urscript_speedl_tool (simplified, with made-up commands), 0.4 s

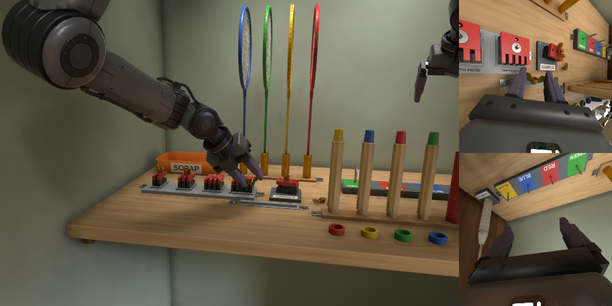R 498 51 832, 18 82 54, -94 -2 34, 94. L 55 252 836, 57 72 39, 82 -48 -32, 37. Base. Camera 318, 0 22 97, 100 -1 0

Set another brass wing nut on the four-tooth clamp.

right: speedl(in_tool([0.000, 0.000, 0.000, 0.00, 0.00, 0.00]), a=5)
right: rq_move(0)
left: speedl(in_tool([0.113, -0.121, -0.065, 0.38, 1.52, 0.36]), a=5)
left: rq_move(182)
set_base([0.000, 0.000, 0.000])
